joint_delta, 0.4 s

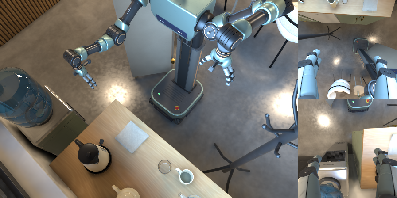R joints 58 0 58 0 -116 -90, 657 -237 1162, 0 0 -100, 0 100 0, 126, tips 0 -75 146, 12 74 147, -12 74 147. L joints 21 141 107 -37 98 -80, 319 403 1511, 0 0 -100, 0 -100 0, 126, tips 0 75 145, 12 -74 147, -12 -74 147. Torso joints 886. Camera 861 577 2425, -26 -31 -92, -67 74 -6

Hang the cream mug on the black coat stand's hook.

R501504498501512502500 L525475512456491505500
